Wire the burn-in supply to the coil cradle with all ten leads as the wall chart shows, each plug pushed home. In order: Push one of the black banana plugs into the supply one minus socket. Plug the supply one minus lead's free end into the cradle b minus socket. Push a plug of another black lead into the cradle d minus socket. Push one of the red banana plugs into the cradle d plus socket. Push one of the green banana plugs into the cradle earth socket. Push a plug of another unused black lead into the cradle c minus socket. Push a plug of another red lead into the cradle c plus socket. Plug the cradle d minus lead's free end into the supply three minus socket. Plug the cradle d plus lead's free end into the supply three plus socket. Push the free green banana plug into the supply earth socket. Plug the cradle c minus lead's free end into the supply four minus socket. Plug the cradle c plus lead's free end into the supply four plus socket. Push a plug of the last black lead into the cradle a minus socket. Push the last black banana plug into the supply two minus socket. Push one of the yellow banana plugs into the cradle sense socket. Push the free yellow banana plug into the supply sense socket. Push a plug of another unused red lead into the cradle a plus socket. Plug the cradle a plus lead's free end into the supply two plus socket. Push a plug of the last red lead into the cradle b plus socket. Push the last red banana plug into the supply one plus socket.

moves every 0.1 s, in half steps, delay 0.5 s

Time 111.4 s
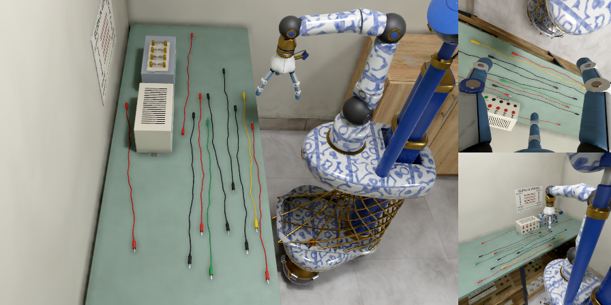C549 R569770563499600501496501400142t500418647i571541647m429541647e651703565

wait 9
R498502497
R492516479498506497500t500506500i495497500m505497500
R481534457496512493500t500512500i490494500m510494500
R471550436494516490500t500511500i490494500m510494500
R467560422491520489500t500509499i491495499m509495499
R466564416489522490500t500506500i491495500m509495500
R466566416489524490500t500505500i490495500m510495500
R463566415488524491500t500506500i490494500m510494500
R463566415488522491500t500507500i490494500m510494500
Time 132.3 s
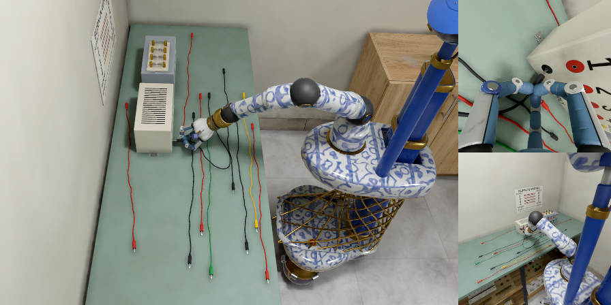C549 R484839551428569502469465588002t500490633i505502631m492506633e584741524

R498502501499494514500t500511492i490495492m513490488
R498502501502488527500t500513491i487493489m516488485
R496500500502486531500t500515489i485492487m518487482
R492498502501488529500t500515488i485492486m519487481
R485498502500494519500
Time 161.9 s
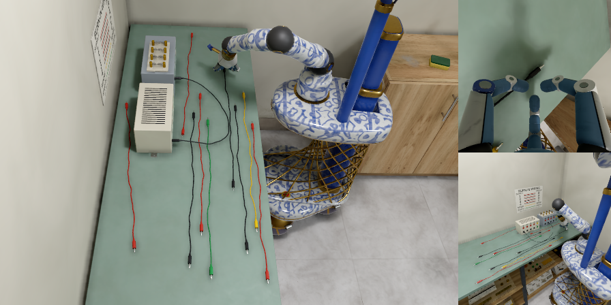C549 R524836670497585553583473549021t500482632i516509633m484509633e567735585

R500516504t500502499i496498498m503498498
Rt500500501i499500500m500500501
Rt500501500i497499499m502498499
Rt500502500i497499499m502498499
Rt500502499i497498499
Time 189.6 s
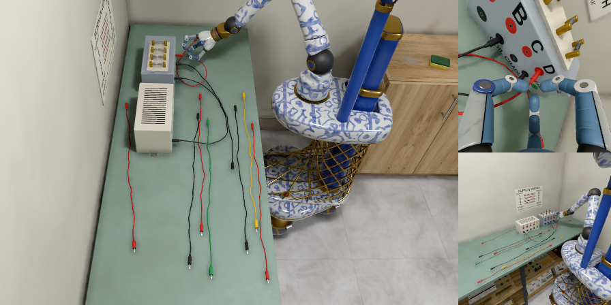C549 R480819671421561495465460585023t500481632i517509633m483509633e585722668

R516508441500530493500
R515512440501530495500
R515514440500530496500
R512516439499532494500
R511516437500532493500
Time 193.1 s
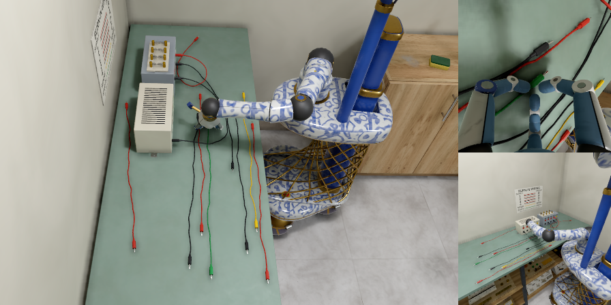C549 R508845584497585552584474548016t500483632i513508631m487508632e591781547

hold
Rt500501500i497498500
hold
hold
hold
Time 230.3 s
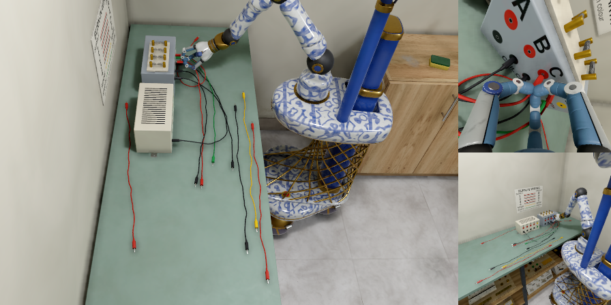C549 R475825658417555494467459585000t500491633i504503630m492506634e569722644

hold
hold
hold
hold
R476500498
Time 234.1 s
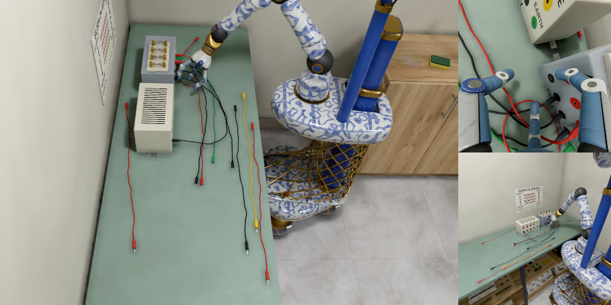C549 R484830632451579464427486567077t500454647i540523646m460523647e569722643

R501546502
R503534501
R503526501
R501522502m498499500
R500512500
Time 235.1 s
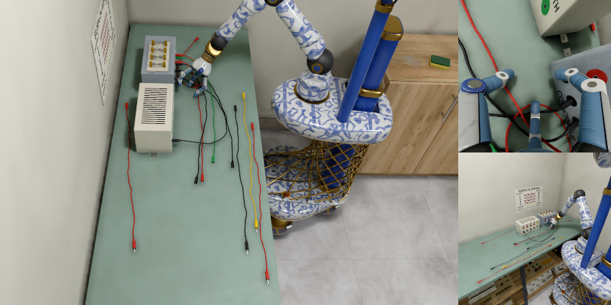C549 R484841633451579464427486567075t500454647i540523646m463523646e564727647

R499506494m491499501
R501510486m491499501
R501512467m490498501e496506505
R500512442
R500510423m493494502
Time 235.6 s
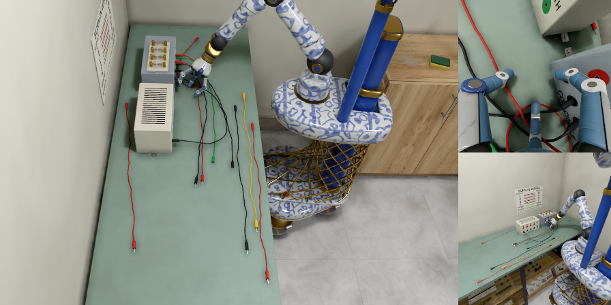C549 R484841632452580464427485567075t500454647i540523646m463524646e564727647

R502512415m493490502
R503510419m494487502
R503510428m494485502
R501498448m495484502
R500478469m495483502
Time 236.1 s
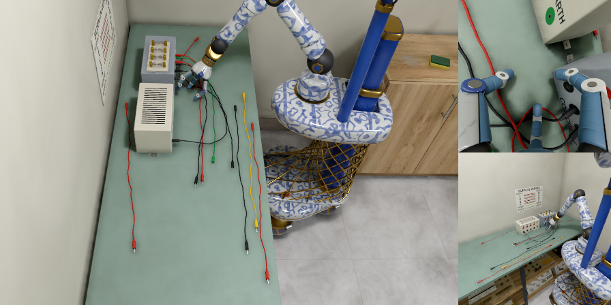C549 R484841626451580466427484567080t500454647i540523646m459531645e564726646

R498464497m496485501
R497458523m501495500
R497466549m505505499
R494476576m505507499
R493482586m503506499e508498528
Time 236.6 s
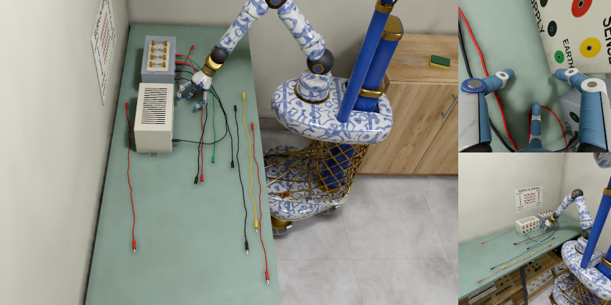C549 R485840609451580466427484566079t500454647i540523646m457525647e564725640

R495486578
R498492550
R499496522
hold
R500500500
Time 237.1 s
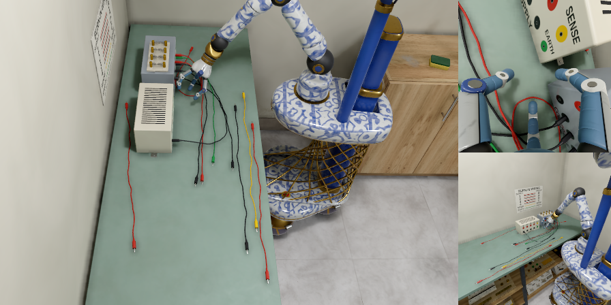C549 R484832621452580464427486567077t500454647i540523646m459521647e569721639

hold
R498504497500492500500
R492510491502476496500
R489514486504466495500
R488516484504464495500
R488516484504462495500
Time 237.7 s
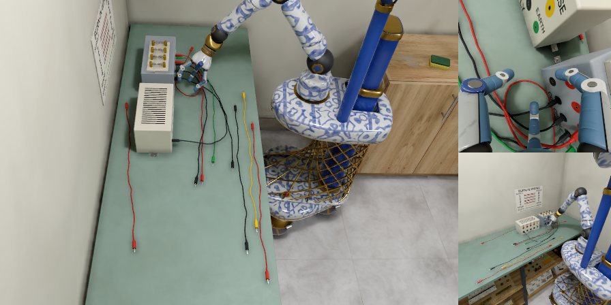C549 R484830630452580464427486567077t500454647i540523646m459523647e569721643

R488516484505462492500
R488516484506466494500
R490518487505472497500
R494520490502480499500
R496522493
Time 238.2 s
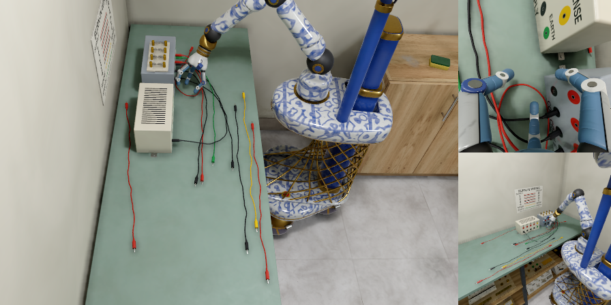C549 R482833627463582456414487549077t500454647i540523646m459523647e564726642

R498522497500498500500
R499522498e492514510
R506518487
R518514464m499501501
R527512440m497500502
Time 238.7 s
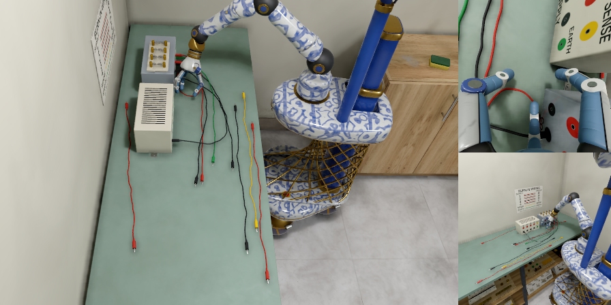C549 R480838623480585452403490523077t500454647i540523646m459523647e556734640

R532510429m496497502
R536508424m495494502
R538510423m494492502
R537510426m494491502e508490481
R536510427m494489502e505492485
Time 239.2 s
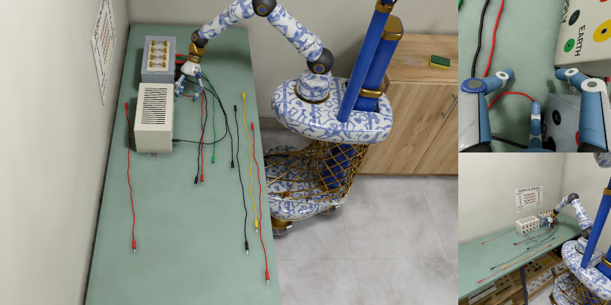C549 R481841621479585452403489522076t500454647i540523646m463526645e555735640

R529502440m494488501e505492485
R518488461m494486501e509490488
R508474486m495487501e513488494
R499458505e516484500
R489458528m502502500
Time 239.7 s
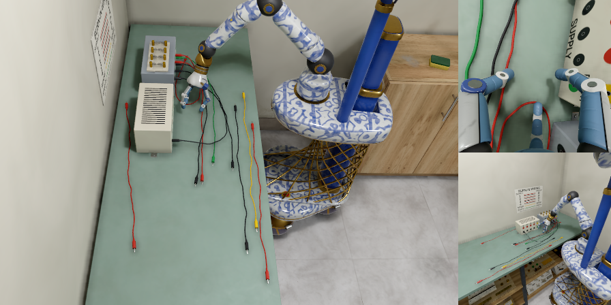C549 R489841603478586453403487522078t500454647i540523646m462530646e559729633

R476474554m504506499
R466486579m504507499
R461488594
R463490590
R470492574e485522533
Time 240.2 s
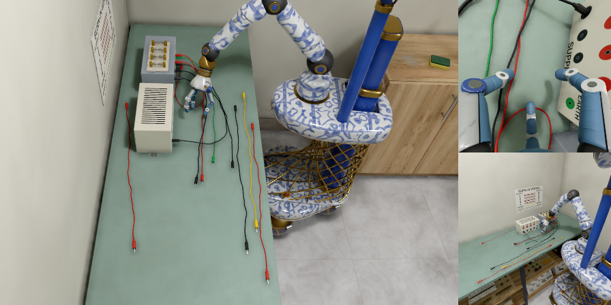C549 R493836596480585452403489522078t500454647i540523646m455516647e563725630

R481496549e489516525
R490498522e496508512
hold
hold
hold
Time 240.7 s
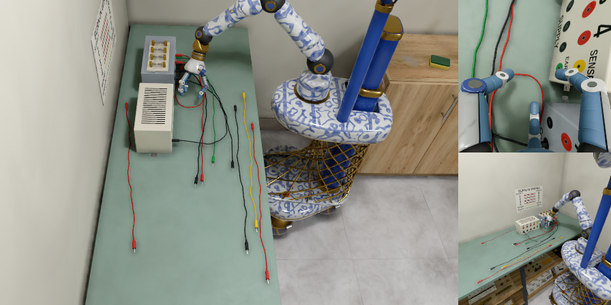C549 R484831618480585451403490522077t500454647i540523646m460523646e560729638

R498508478495496503500
R498516454491490505500
R495522438489486509500
R495524433487486510500
R497522448488490507500
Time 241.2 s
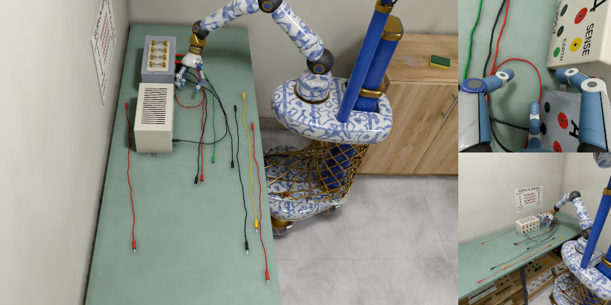C549 R482831622480585451403490522077t500454647i540523646m460523646e559730640

R498518466493494504500
R499518482497498502500
R500520493e492512510
R500522500
R502520496
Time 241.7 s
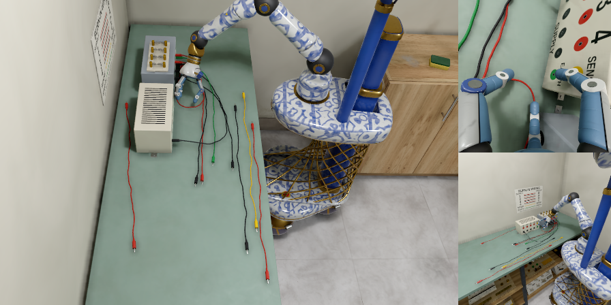C549 R481835609481579442402486513077t500454647i540523646m460523646e556733639

R512514477
R523510453m497500501
R532508437
R537506429m494496502
R539506425m493494502e508488481
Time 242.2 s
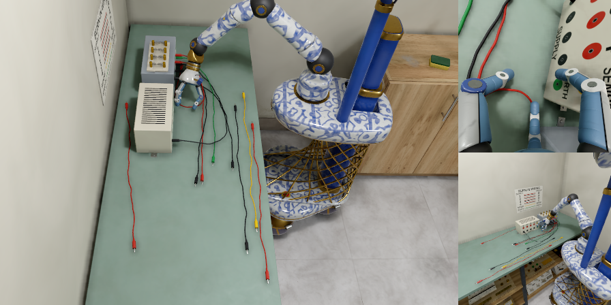C549 R481840606480578440402485512076t500454647i540523646m461523646e553737641

R537508426m493493502e506492483
R537508426m493492502e503494482
R537506429m493490501e502494480
R527496449m493489501e505492485
R514482473m493488501
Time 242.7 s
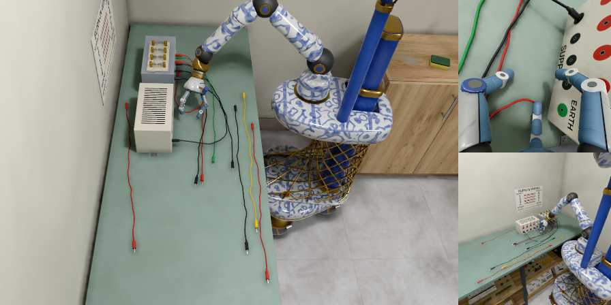C549 R487841593479578441402483512077t500454647i540523646m463528646e555733637

R503466493
R492454510m499497500
R474458530m504504500
R457474549m505506499
R453484554
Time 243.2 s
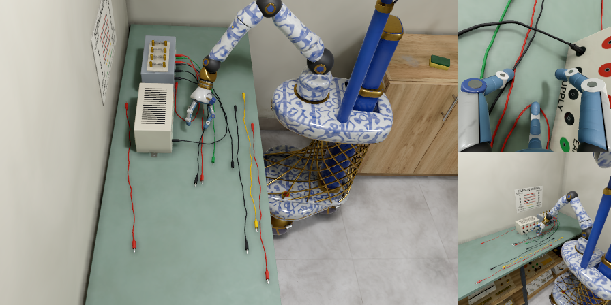C549 R495840578479578441402483512078t500454647i540523646m458523647e558729632

R459490548
R475494529
hold
hold
hold
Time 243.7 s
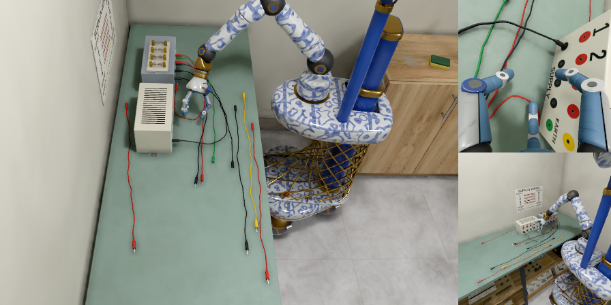C549 R489831585480578440402485512077t500454647i540523646m459522647e561727631

R492516491
R485532483e476526503
R485538483
R491532489
R496526493
R496522498
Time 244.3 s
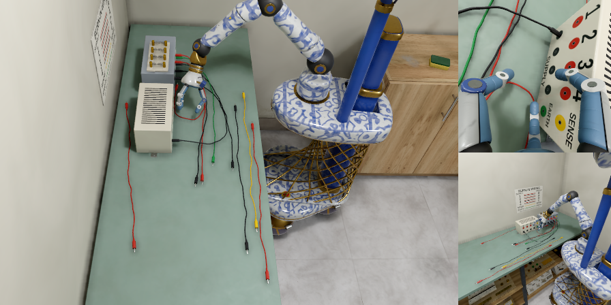C549 R484830590481578440402485512077t500454647i540523646m459523646e559729632

R500520500
R503518498500502500500
R518514480500514500500
R532510460499526498500
R545508447499534498500m495497502
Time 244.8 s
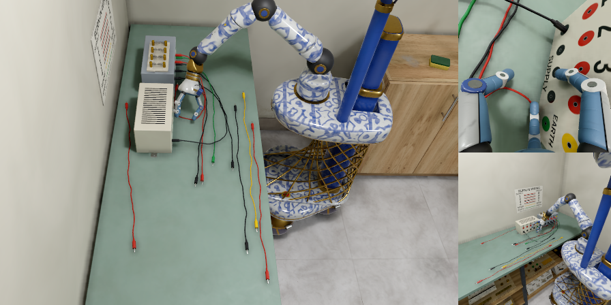C549 R482838586481578440402485512077t500454647i540523646m459523646e554735632

R549508445497536499500m494494502
R543508455498530497500m493492502e509494534
R534508468497522495500m492490502e504500526
R530508473497518495500m490489502
R532512471500516496500m489488501
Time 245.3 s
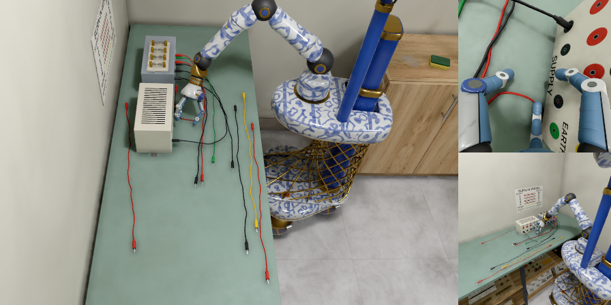C549 R484841583474578443404484522076t500454647i540523646m464528645e555733632

R533512466500518496500m487487501
R535510461498524497500m486485500
R530498465496524498500m485484500
R518476480497516499500m484483500
R504462500m485487500
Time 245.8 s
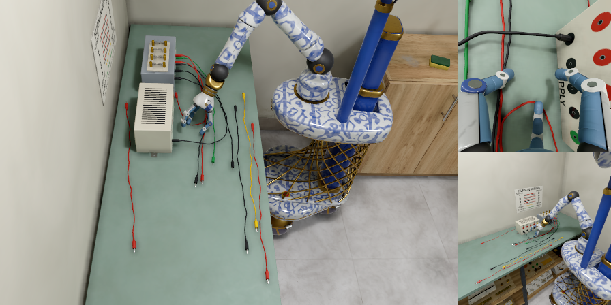C549 R492841574460577451412483545076t500454647i540523646m465529646e559729634

R494460517496502498500m492496500
R483466538m505507500
R470480567499500498500m509510500
R462490588m507506500
R457492598m504504500
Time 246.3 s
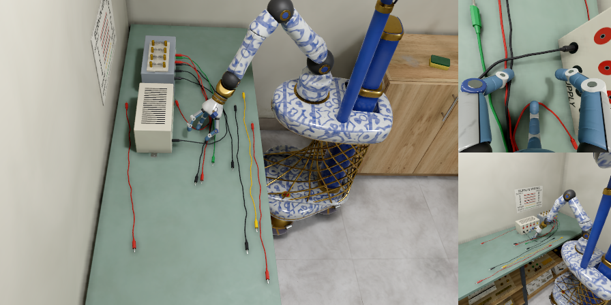C549 R499839566453578458421483559077t500454647i540523646m457518647e568722613

R459490595
R462486581
R475490555
R489496525
hold
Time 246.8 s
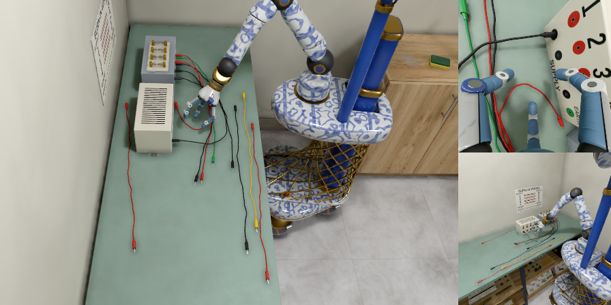C549 R493832579453578458421485560078t500454647i540523646m457521647e567722635

hold
hold
R500500500
R498504497498492501500
R492510491498478504500
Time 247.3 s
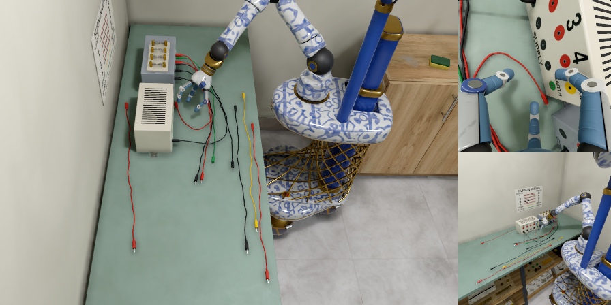C549 R486830597453578458421485560077t500454647i540523646m459523647e567735666

R488514488496466505500
R487514487494462506500
R489514486492462507500
R489514486492462507500
R487516487494464506500
R488518488493470504500
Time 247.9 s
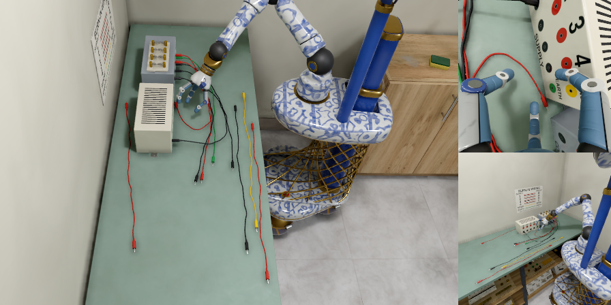C549 R485831596455577454417484554077t500454647i540523646m459523647e565741671

R493520488495478503500
R495520491e487540494
R497522495e493524497
R499522498500500500500
R512520500
